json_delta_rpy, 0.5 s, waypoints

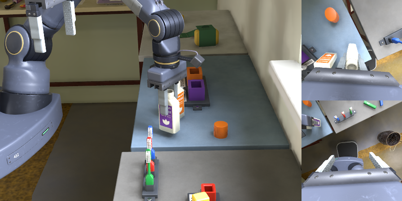R 376 -127 341, 0 0 -100, 0 -100 0, 110. L 530 122 84, 0 1 -100, -28 -96 -1, 29. Camera 906 -938 625, -34 84 -42, 93 35 -4

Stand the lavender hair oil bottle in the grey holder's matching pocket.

{"right": {"position": {"x": -0.3, "y": 0.0, "z": 0.1}}, "left": {"position": {"x": -0.1, "y": 21.7, "z": 102.7}, "rotation": {"roll": -0.1, "pitch": 0.1, "yaw": -16.0}, "grip": 0.22}}
